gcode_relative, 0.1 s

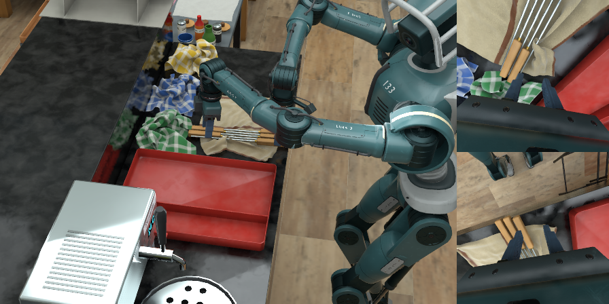R 399 38 65, 0 0 -100, 11 99 0, 43. L 613 40 67, 8 2 -100, -32 95 -1, 39. Base. Camera 341 1548 1359, 10 -73 -67, -99 -15 1

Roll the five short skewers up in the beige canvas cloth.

T1 G91 G1 X2.0 Y8.0 Z1.3 A0.3 B-0.3 C-1.0 S37.6
T2 G91 G1 X-2.2 Y6.5 Z0.8 A-0.1 B0.7 C2.1 S35.9
